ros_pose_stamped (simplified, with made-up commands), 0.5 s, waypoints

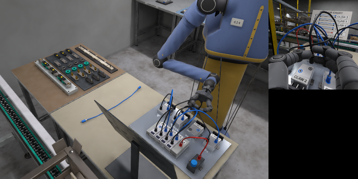R 543 -166 162, 98 -19 -2, -19 -98 6, 1, tips 0 -15 159, 15 6 162, -15 11 160. Base. Camera 1529 -246 1087, -73 -23 -65, -31 95 2
pose: {position: {x: 0.5428, y: -0.1660, z: 0.1615}, orientation: {x: 0.712, y: -0.047, z: 0.695, w: 0.090}}
gripper: {position: 0.0010}
thumb: {thumb_x: 0.0000, thumb_y: -0.0149, thumb_z: 0.1593}
index: {index_x: 0.0152, index_y: 0.0058, index_z: 0.1616}
middle: {middle_x: -0.0152, middle_y: 0.0114, middle_z: 0.1604}
base: {forward: 0.0000, left: 0.0000, turn_left: 0.000}

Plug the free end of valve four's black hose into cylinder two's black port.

pose: {position: {x: 0.5911, y: -0.1691, z: 0.1320}, orientation: {x: 0.696, y: -0.164, z: 0.670, w: 0.199}}
gripper: {position: 0.0000}
thumb: {thumb_x: 0.0000, thumb_y: -0.0035, thumb_z: 0.1528}
index: {index_x: 0.0152, index_y: -0.0042, index_z: 0.1556}
middle: {middle_x: -0.0152, middle_y: 0.0030, middle_z: 0.1559}
